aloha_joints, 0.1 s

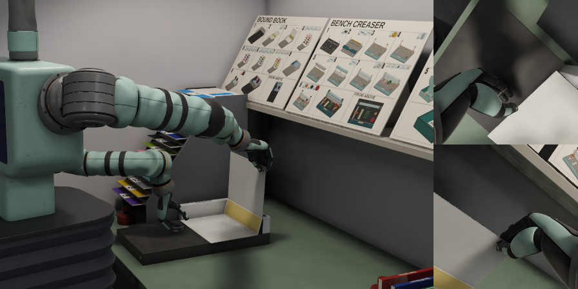R joints 78 14 -81 50 45 -62 112, 677 -3 1048, 33 13 -94, 92 -25 29, 0, tips 13 36 104, 18 44 105, 2 45 105. L joints 32 25 -44 87 57 -94 -116, 497 131 889, 79 -16 -59, 58 -11 81, 12, tips 13 -27 105, 18 -52 105, 3 -53 106. Torso joints 390. Base. Camera -561 -1433 1507, 59 78 -20, 80 -60 0
[0.557, 0.434, -0.767, 1.523, 0.999, -1.632, -2.020, 0.15, 0.013, -0.027, 0.105, 0.018, -0.052, 0.105, 0.003, -0.053, 0.106, 1.366, 0.248, -1.405, 0.872, 0.782, -1.082, 1.956, 0.00, 0.013, 0.036, 0.104, 0.018, 0.044, 0.105, 0.002, 0.045, 0.105, 0.390, 0.000, 0.000, 0.000]

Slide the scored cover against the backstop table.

[0.543, 0.431, -0.780, 1.510, 0.977, -1.602, -2.030, 0.15, 0.013, -0.027, 0.105, 0.018, -0.051, 0.106, 0.003, -0.052, 0.105, 1.365, 0.243, -1.406, 0.858, 0.781, -1.071, 1.949, 0.00, 0.016, 0.062, 0.089, 0.015, 0.023, 0.093, 0.004, 0.036, 0.101, 0.390, 0.000, 0.000, 0.000]
